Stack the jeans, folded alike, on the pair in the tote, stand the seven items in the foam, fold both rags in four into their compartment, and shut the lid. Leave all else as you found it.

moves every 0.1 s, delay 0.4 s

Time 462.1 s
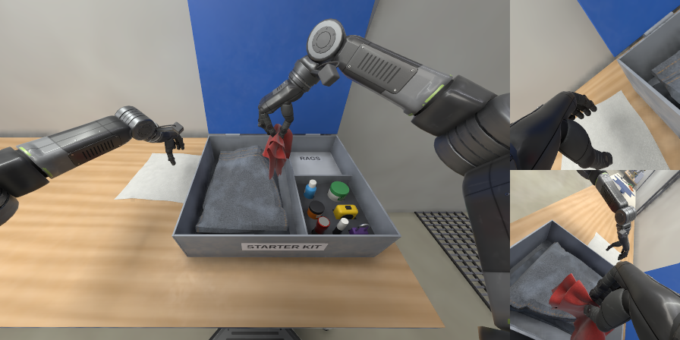C545 R516564351505600500400505504000t516528623i520543623m504543623r488547622l472584610e589533300 L425604382500600503500503400076t515499624i521408625m504408625r487407621l473407608e389552285 E500538

R523503514500500497500
R524503514
R523503513501500498500
R524503512501500498500
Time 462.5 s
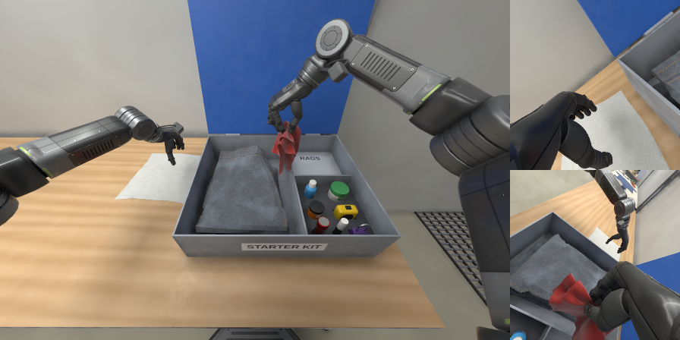C545 R523565358508600499400508503000t516528623i520543623m504543623r488547622l472584610e588534300 L425604382500600503500503400076t515499624i521408625m504408625r487407621l473407608e389552285 E500538

R524504511500500497500e495499501
R524504511500500497500e494499501
R524504510500500497500e494499501
R525504509500500497500
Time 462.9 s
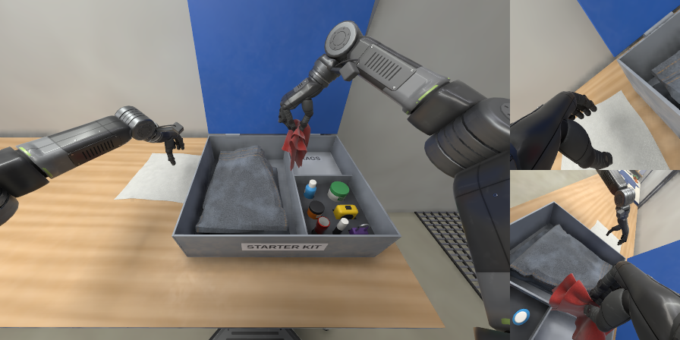C545 R532566363510599499401510503000t516528623i520543623m504543623r488547622l472584610e587535301 L425604382500600503500503400076t515499624i521408625m504408625r487407621l473407608e389552285 E500538

R526505509500500496500
R527506508500500496500
R527507507500500496500
R527507507500500496500
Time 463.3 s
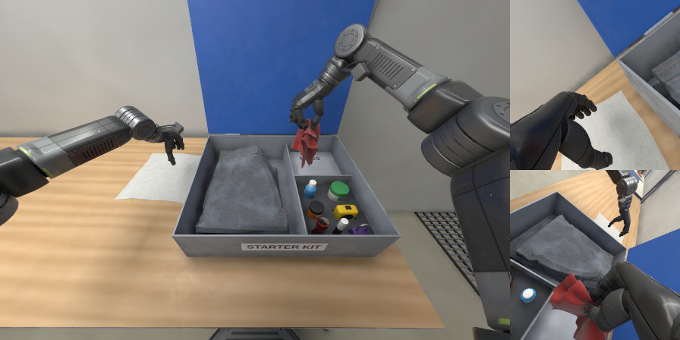C545 R543569369515599499401515503000t516528623i520543623m504543623r488547622l472584610e585535301 L425604382500600503500503400076t515499624i521408625m504408625r487407621l473407608e389552285 E500538

R526508506500500496500
R525509505500500496500
R523510504500500496500
R519512503500500496500
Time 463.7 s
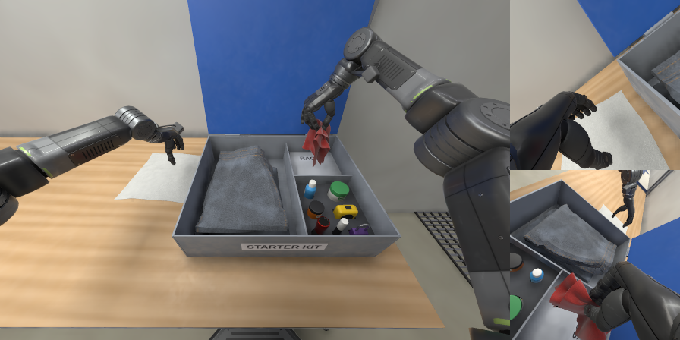C545 R554572372520598499402520504000t516528623i520543623m504543623r488547622l472584610e583536302 L425604382500600503500503400076t515499624i521408625m504408625r487407621l473407608e389552285 E500538

R516514501500500495500
R513517500500500494500
R510517499501500494500
R507514499501500495500
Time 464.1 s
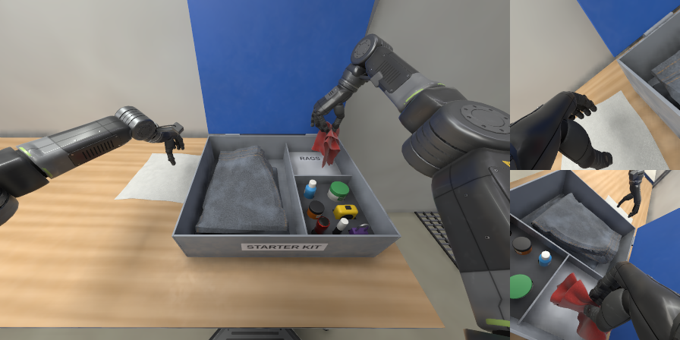C545 R564576375525597499403525503000t516528623i520543623m504543623r488547622l472584610e579537304 L425604382500600503500503400076t515499624i521408625m504408625r487407621l473407608e389552285 E500538

R505509498500500497500
hold
hold
hold
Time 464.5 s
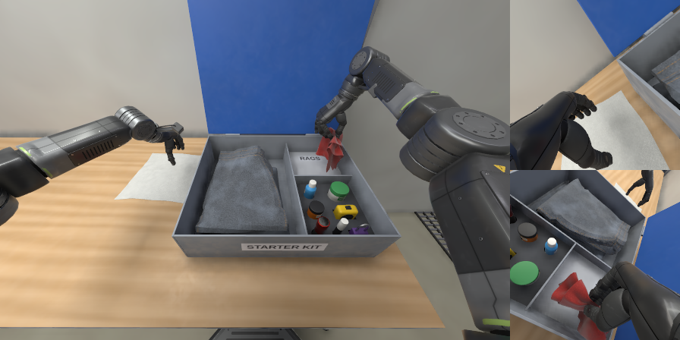C545 R569583376532595499405532504000t516528623i520543623m504543623r488547622l472584610e580540304 L425604382500600503500503400076t515499624i521408625m504408625r487407621l473407608e389552285 E500538

R500499498
hold
hold
hold
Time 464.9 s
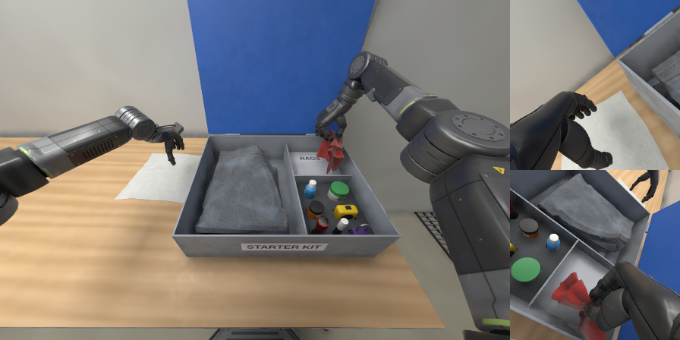C545 R570584376534594499406534503000t516528623i520543623m504543623r488547622l472584610e581541304 L425604382500600503500503400076t515499624i521408625m504408625r487407621l473407608e389552285 E500538

R500499498
hold
hold
hold
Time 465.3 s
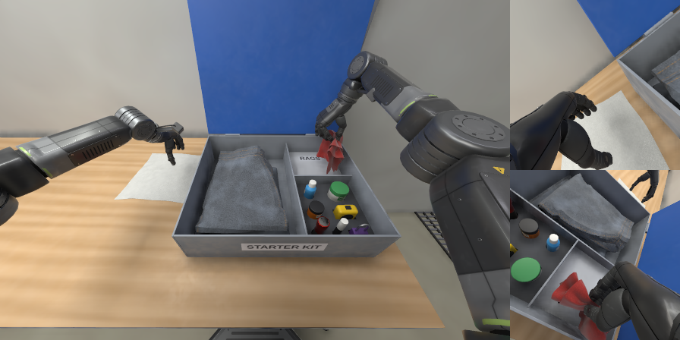C545 R569584376534594499406534503000t516528623i520543623m504543623r488547622l472584610e581541304 L425604382500600503500503400076t515499624i521408625m504408625r487407621l473407608e389552285 E500538

hold
hold
hold
hold
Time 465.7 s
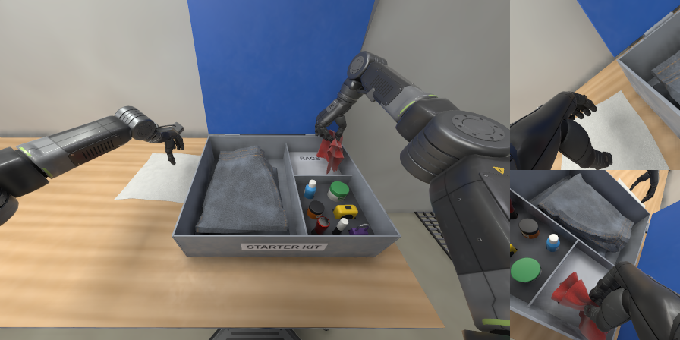C545 R569584376534594499406534503000t516528623i520543623m504543623r488547622l472584610e581541304 L425604382500600503500503400076t515499624i521408625m504408625r487407621l473407608e389552285 E500538

R501499498500500498500
R503499498500500497500
R504500497500500495500
R506500497500500493500
R507500498500500491500
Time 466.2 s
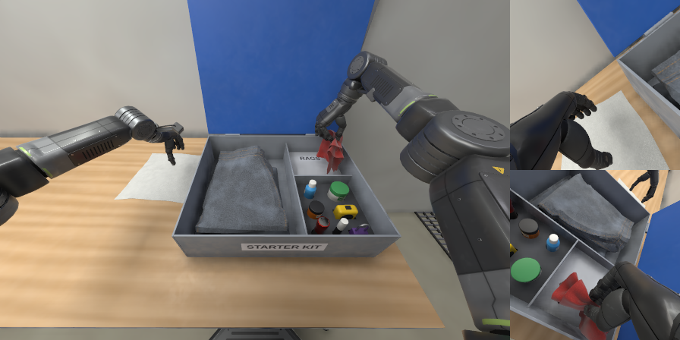C545 R569584376534594499406534503000t516528623i520543623m504543623r488547622l472584610e581541304 L425604382500600503500503400076t515499624i521408625m504408625r487407621l473407608e389552285 E500538

R506501498500500491500
R505501498500500490500
R505502498500500490500e494496501
R504502498500500490500
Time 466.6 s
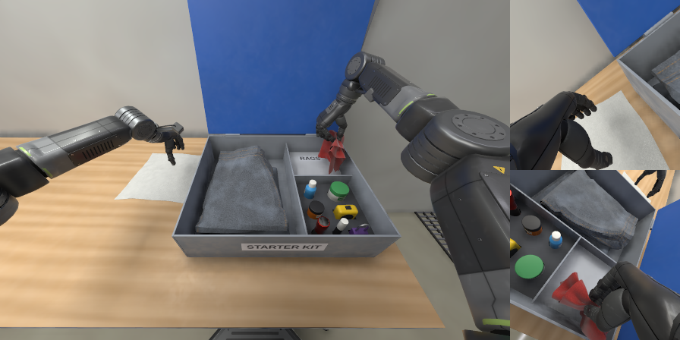C545 R571585376540592498408540503000t516528623i520543623m504543623r488547622l472584610e581541304 L425604382500600503500503400076t515499624i521408625m504408625r487407621l473407608e389552285 E500538

R503503498500500490500
R502503498500500490500
R501504498500500490500
R500505498500500492500
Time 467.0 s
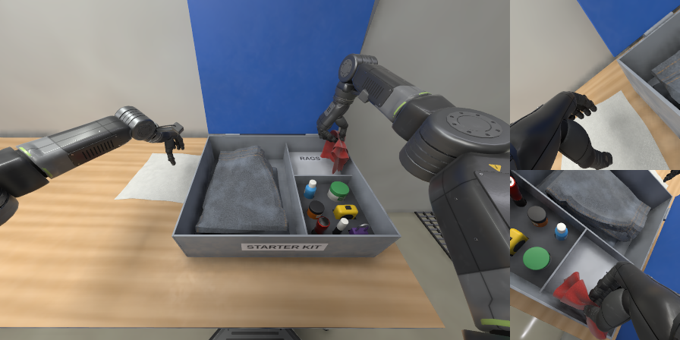C545 R574585376552585498415552503000t516528623i520543623m504543623r488547622l472584610e579539304 L425604382500600503500503400076t515499624i521408625m504408625r487407621l473407608e389552285 E500538

R500507498500500494500
R499511498500500496500
R498514499500500497500
R498513499
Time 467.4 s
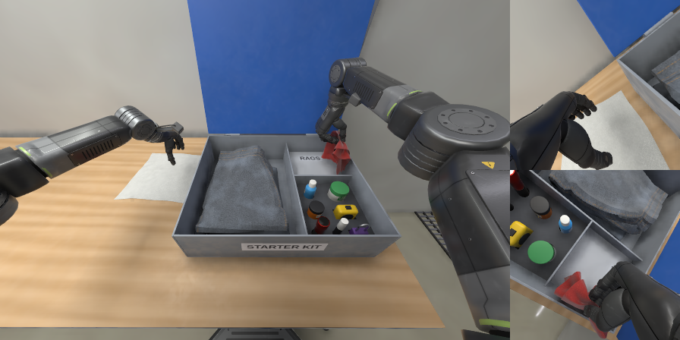C545 R575587376564577498423564503000t516528623i520543623m504543623r488547622l472584610e578539304 L425604381500600503500503400076t515499624i521408625m504408625r487407621l473407608e389552285 E500538

R497510498
R495508498500500501500
R493507498500500503500
R491505499500500503500
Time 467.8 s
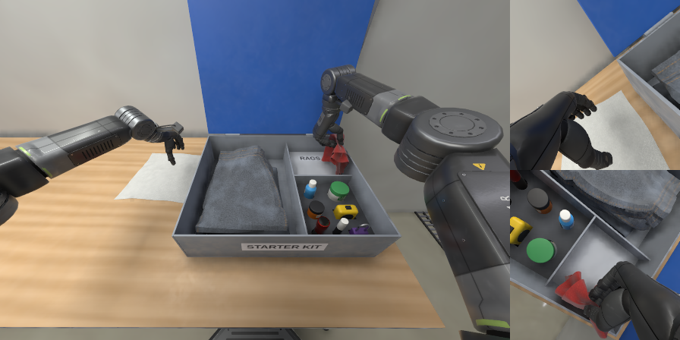C545 R574591376569573498427569503000t516528623i520543623m504543623r488547622l472584610e577541305 L425604382500600503500503400076t515499624i521408625m504408625r487407621l473407608e389552285 E500538

R489504499500500503500
R487504498500500503500
R487504498500500503500
R487504498501500503500
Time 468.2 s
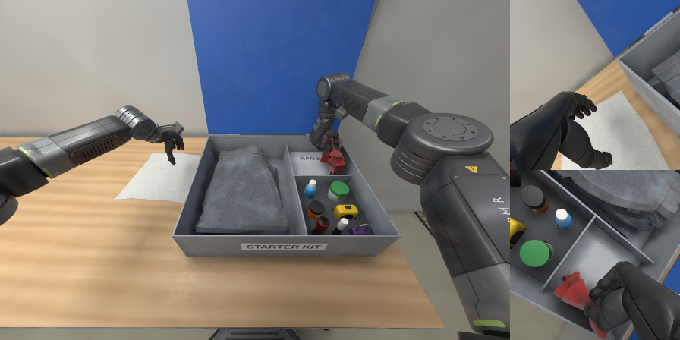C545 R572595375568573497427568503000t516528623i520543623m504543623r488547622l472584610e577543305 L425604381500600503500503400076t515499624i521408625m504408625r487407621l473407608e389552285 E500538

R487505498501500504500
R489505498500500504500
R490505499500500504500
R489504499500500505500
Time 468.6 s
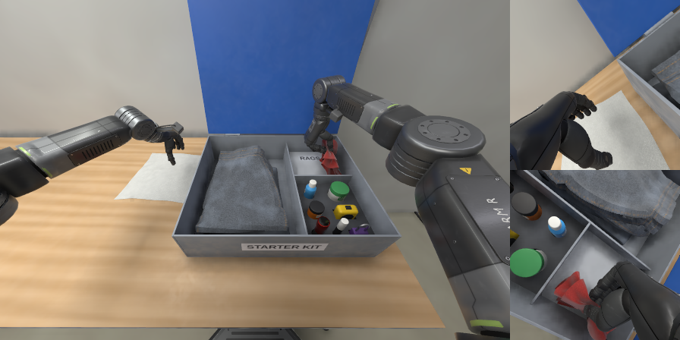C545 R568597375565576497424565503000t516528623i520543623m504543623r488547622l472584610e575544306 L425604381500600503500503400076t515499624i521408625m504408625r487407621l473407608e389552285 E500538

R489504498500500506500e497501501
R490504498500500506500
R491504499501500505500
R490505499501500505500
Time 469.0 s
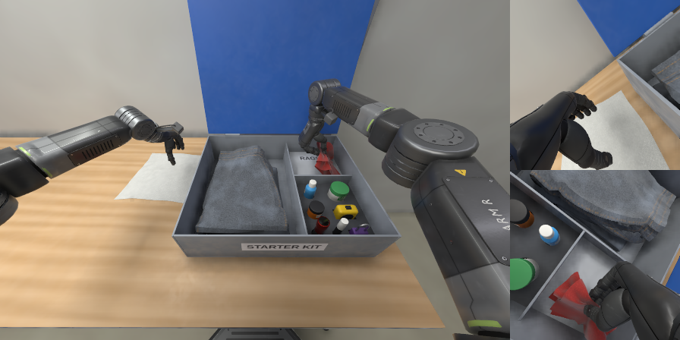C545 R562599375561579498421561503000t516528623i521543623m504543623r488547622l472584610e574546306 L425604381500600503500503400076t515499624i521408625m504408625r487407621l473407608e389552285 E500538

R490505498500500505500
R491504498500500505500
R493503498500500504500
R495502498500500503500
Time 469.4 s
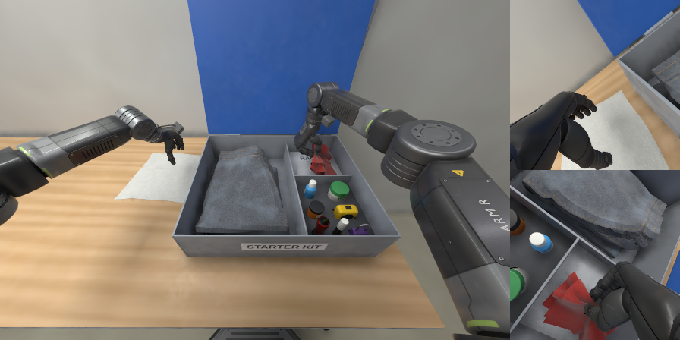C545 R557602376554584498416554503000t516528623i521543623m504543623r488547622l472584610e574546306 L425604381500600503500503400076t515499624i521408625m504408625r487407621l473407608e389552285 E500538

R497501499500500502500
R499500499
R500499498501500501500
hold
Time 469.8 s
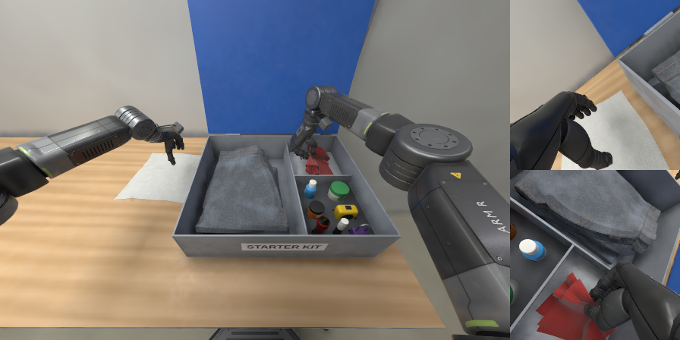C545 R553604375549587498413549503000t516528623i521543623m504543623r488547622l472584610e575548306 L425604381500600503500503400076t515499624i521408625m504408625r487407621l473407608e389552285 E500538

hold
R501499499
hold
hold
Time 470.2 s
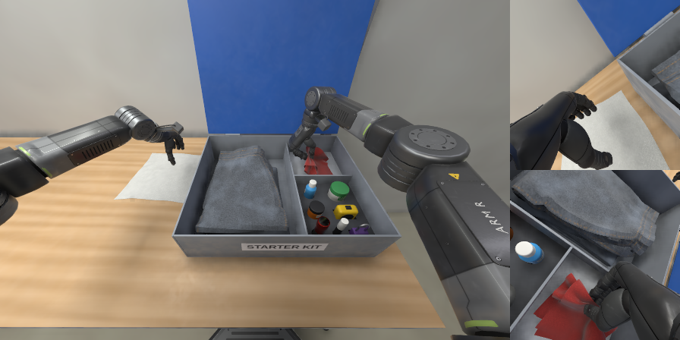C545 R552605375547588498412547503000t516528623i521543623m504543623r488547622l472584610e575548306 L425604381500600503500503400076t515499624i521408625m504408625r487407621l473407608e389552285 E500538

R501499499500500501500
R500500499500500502500
R500502498500500504500
R500503498500499505500
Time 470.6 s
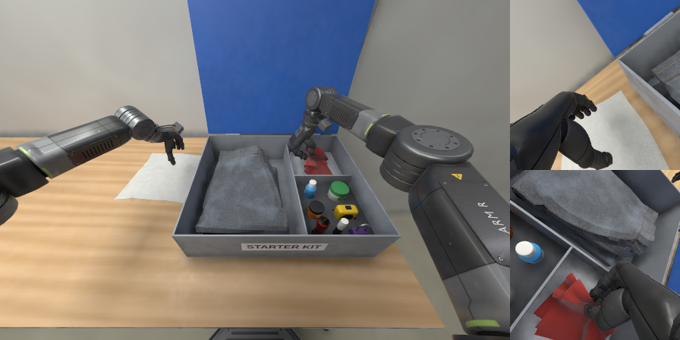C545 R552605376547588499412547504000t516528623i521543623m504543623r488547622l472584610e575548306 L425604381500600503500503400076t515499624i521408625m504408625r487407621l473407608e389552285 E500538

R500503499500499506500
R499503499500499507500
R499503499500500507500
R500503499500500507500
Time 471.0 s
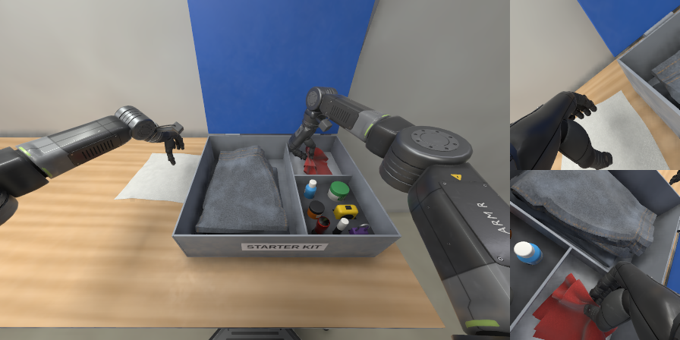C545 R551605376545590499411545503000t516528623i521543623m504543623r488547622l472584610e576549306 L425604381500600503500503400076t515499624i521408625m504408625r487407621l473407608e389552285 E500538

R500502499500499506500
R500502498500499505500
R499501498
R500500498500500502500
